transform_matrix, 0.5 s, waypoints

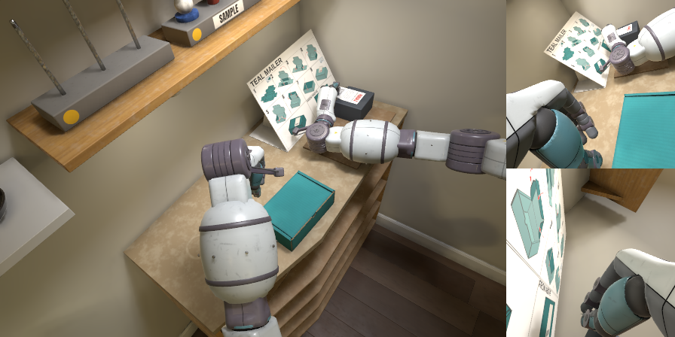R 964 -467 952, 28 -84 -46, 20 -42 89, 0, tips 22 49 154, 30 67 156, 6 66 154. L 810 99 1066, 0 1 -100, -64 77 1, 20, tips 21 -38 154, 29 -78 155, 6 -78 155. Base. Camera 381 412 1722, 54 -39 -74, -70 -70 -14
right matrix: 0.941 0.198 0.276 0.964 0.336 -0.419 -0.844 -0.467 -0.051 0.886 -0.461 0.952; gripper: 0.000; thumb: 0.022 0.049 0.154; index: 0.030 0.067 0.156; middle: 0.006 0.066 0.154
left matrix: -0.766 -0.643 -0.005 0.810 -0.643 0.766 0.006 0.099 0.000 0.008 -1.000 1.066; gripper: 0.020; thumb: 0.021 -0.038 0.154; index: 0.029 -0.078 0.155; middle: 0.006 -0.078 0.155
base: 0.000 0.000 0.000

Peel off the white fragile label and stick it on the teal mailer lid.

right matrix: 0.940 0.202 0.275 0.964 0.337 -0.421 -0.842 -0.467 -0.054 0.885 -0.463 0.951; thumb: 0.022 0.059 0.151; index: 0.029 0.055 0.152; middle: 0.006 0.066 0.153
left thumb: 0.021 -0.037 0.154; middle: 0.006 -0.077 0.154
